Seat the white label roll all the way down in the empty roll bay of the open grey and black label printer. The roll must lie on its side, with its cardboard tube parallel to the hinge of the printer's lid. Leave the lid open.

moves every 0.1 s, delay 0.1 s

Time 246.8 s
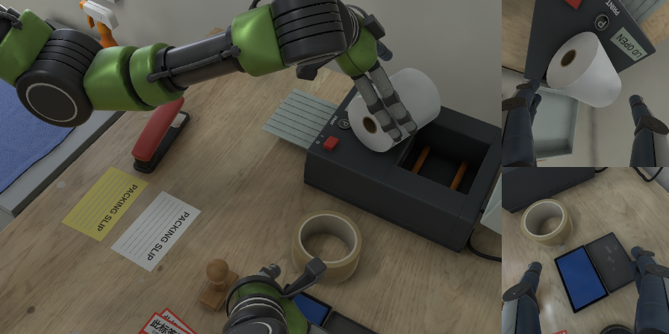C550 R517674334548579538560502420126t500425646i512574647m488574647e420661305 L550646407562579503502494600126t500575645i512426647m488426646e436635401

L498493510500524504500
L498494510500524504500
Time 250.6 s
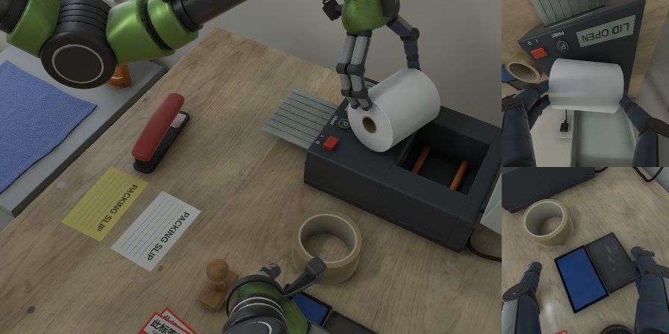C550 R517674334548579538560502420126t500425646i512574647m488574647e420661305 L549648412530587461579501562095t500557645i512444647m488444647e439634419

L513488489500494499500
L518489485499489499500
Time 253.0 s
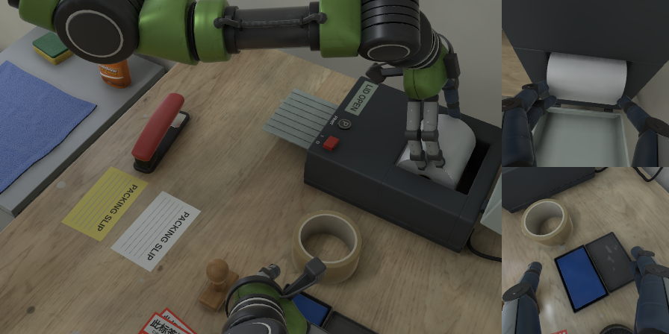C550 R517674334548579538560502420126t500425646i512574647m488574647e420661305 L569660397536590476551502586091t500555645i512442646m488450647e454611405

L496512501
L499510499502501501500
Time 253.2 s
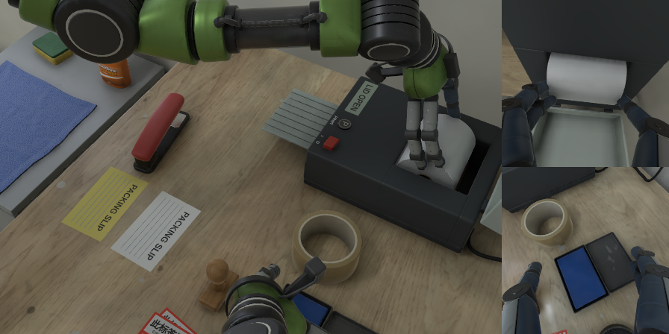C550 R517674334548579538560502420126t500425646i512574647m488574647e420661305 L569660397536590476551502586091t500555645i512442646m488450646e454611405

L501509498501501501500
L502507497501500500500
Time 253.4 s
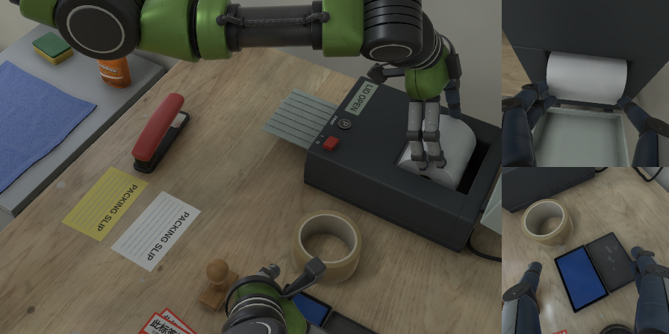C550 R517674334548579538560502420126t500425646i512574647m488574647e420661305 L569660397535590476551503586091t500555645i512442646m488450647e454609405

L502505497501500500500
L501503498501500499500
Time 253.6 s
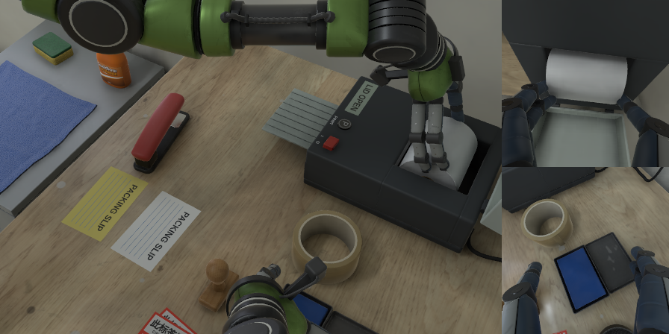C550 R517674334548579538560502420126t500425646i512574647m488574647e420661305 L570661396535590475551504586091t500554645i512442646m488449647e455607405

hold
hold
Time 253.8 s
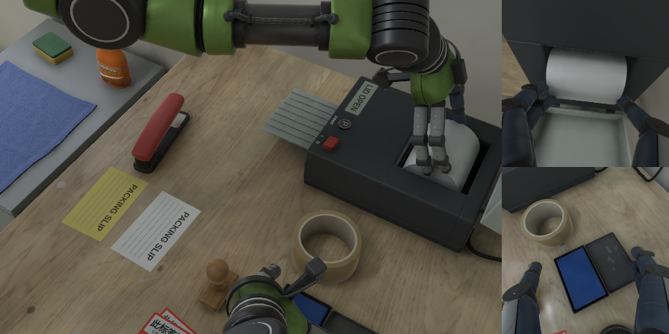C550 R517674334548579538560502420126t500425646i512574647m488574647e420661305 L571661396535590476551503586091t500554645i512442646m488449647e456605404

hold
hold
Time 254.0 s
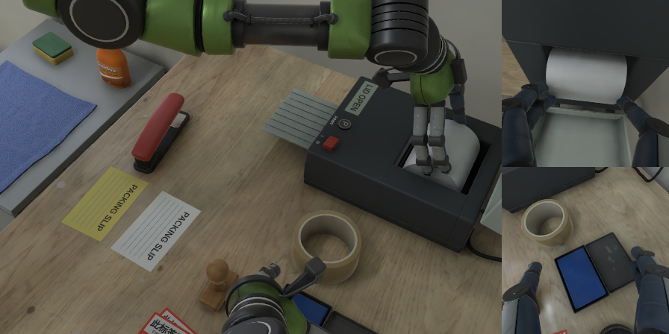C550 R517673334548579538560502420126t500425646i512574647m488574647e420661305 L571661396535590475552503586092t500554645i512442646m488449647e456605405

Lt500474499i500524501m500519500
L498499501t500491500i500508501m500506500
L497495501t500501500i500499500m500499500
L495489502t500502500i500498500m500498500
L489477506500500498500t500503500i500498500m500496500
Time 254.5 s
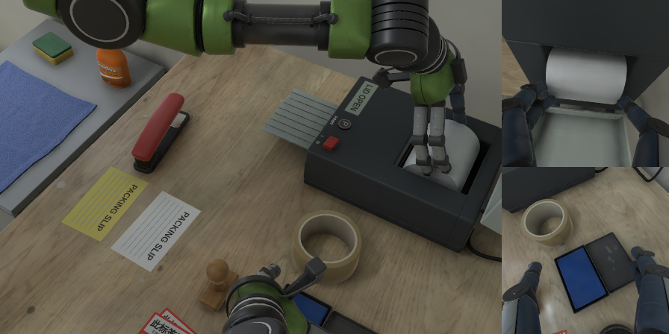C550 R517674334548579538560502420126t500425646i512574647m488574647e420661305 L571661396535590475552503586094t500555645i512440646m488449647e456605405

L482466510500500497500t500504500i500497500m500495500
L471461517499500496500t500512500i500489500m500486500
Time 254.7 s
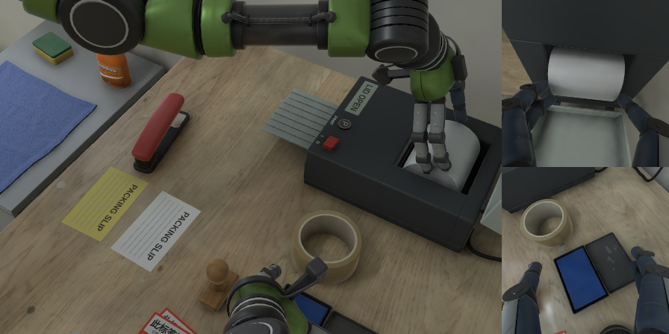C550 R517674334548579538560502420126t500425646i512574647m488574647e420661305 L571659396536590476551503586096t500557645i512439646m488447647e455608405

L463459521499500495500t500513500i500489500m500485500
L461464522498500495500i500495500
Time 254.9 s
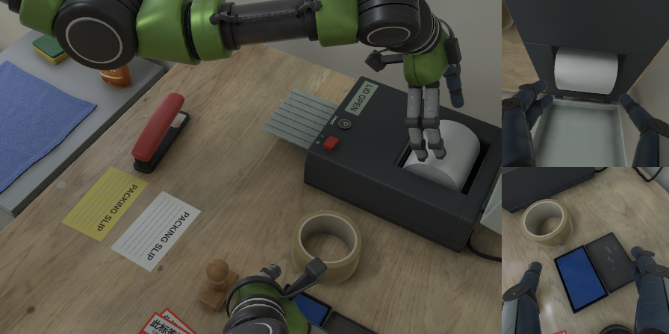C550 R517674334548579538560502420126t500425646i512574647m488574647e420661305 L567653398538589476551502586106t500562645i512435646m488442647e451615406

L464469520499500496500
L471476517499500497500
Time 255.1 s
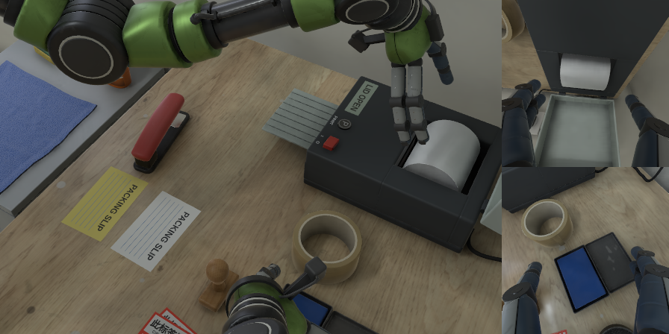C550 R517673334548579538560502420126t500425646i512574647m488574647e420661305 L561646402541588475551501586123t500570645i512428646m488432647e447623408

L479482512
L487489508
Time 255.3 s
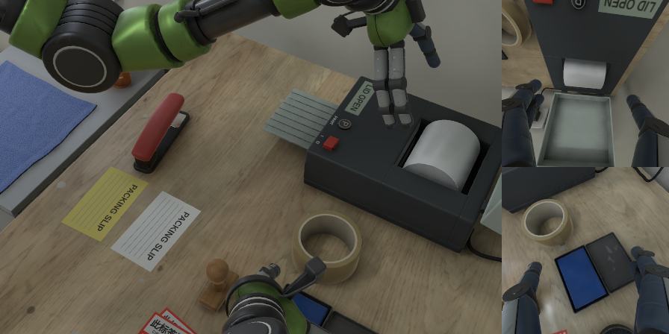C550 R517673334548579538560502420126t500425646i512574647m488574647e420661305 L556642405542587475551500586124t500571645i512429646m488430647e444628410

hold
L497498502
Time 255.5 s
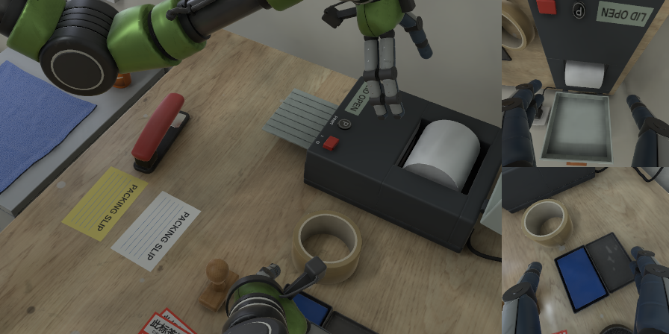C550 R517674334548579538560502420126t500425646i512574647m488574647e420661305 L553640406543587474551500586124t500571645i512430646m488430647e442629410

hold
hold
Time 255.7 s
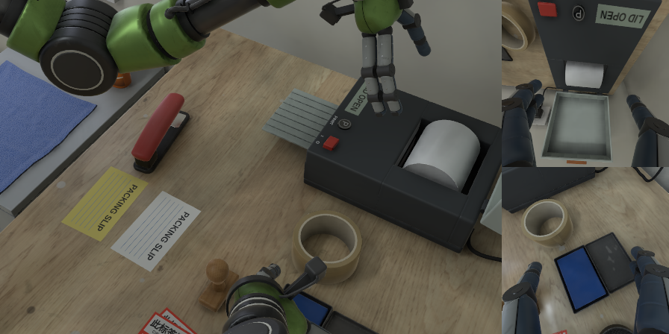C550 R517674334548579538560502420126t500425646i512574647m488574647e420661305 L553639407543587474551500586124t500571645i512430646m488430647e442629411

hold
hold
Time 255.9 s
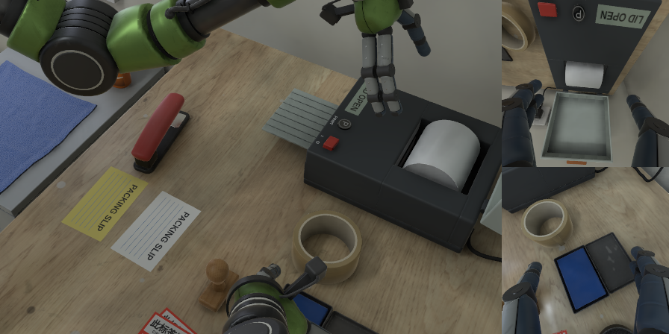C550 R517674334548579538560502420126t500425646i512574647m488574647e420661305 L553640407543587474551500586124t500571645i512430646m488430647e442629411

hold
hold
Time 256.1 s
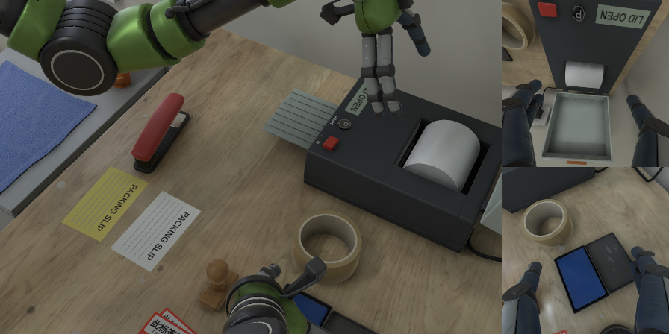C550 R517674334548579538560502420126t500425646i512574647m488574647e420661305 L553640407543587474551500586124t500571645i512430646m488430647e442629411

hold
hold
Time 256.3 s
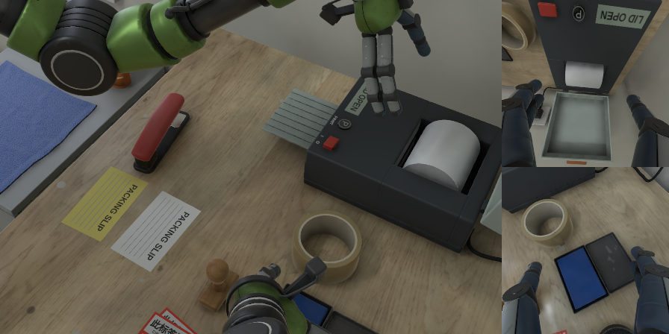C550 R517674334548579538560502420126t500425646i512574647m488574647e420661305 L553640407543587474551500586124t500571645i512430646m488430647e442629411

done
